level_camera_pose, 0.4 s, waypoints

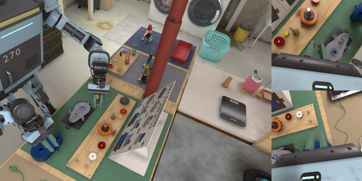R -224 765 364, 46 86 -22, -45 1 -89, 16. L -77 806 642, 3 85 -52, -100 1 -5, 20. Base. Camera 884, 12 71 69, 99 -16 0
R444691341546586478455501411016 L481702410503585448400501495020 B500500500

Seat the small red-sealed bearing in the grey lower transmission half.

L459701398507585448401500488009
